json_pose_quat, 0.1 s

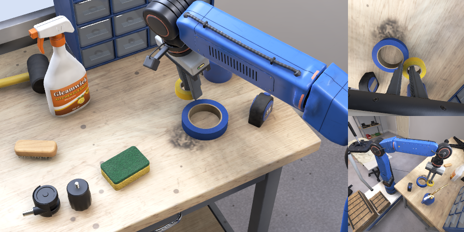R 426 -576 72, -24 -5 -97, 18 -98 0, 17. Camera 915 266 1056, -31 -60 -74, -89 46 0
{"arm": {"position": [0.426, -0.576, 0.072], "rotation": [0.013, 0.988, 0.089, -0.122], "gripper": 0.017}}

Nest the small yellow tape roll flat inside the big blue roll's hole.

{"arm": {"position": [0.419, -0.532, 0.068], "rotation": [0.010, 0.989, 0.089, -0.120], "gripper": 0.000}}
